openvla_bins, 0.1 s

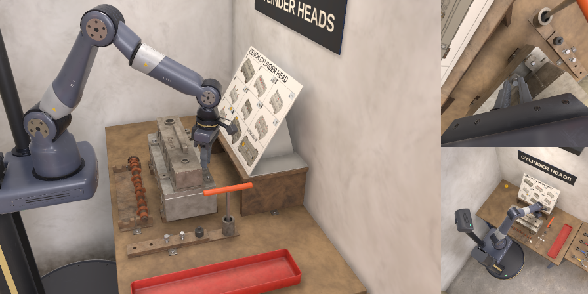R -47 45 1258, -7 88 47, -27 43 -86, 18. Base. Camera 793, -1 -87 -49

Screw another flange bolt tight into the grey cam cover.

128 128 128 131 90 108 43 128 128 128
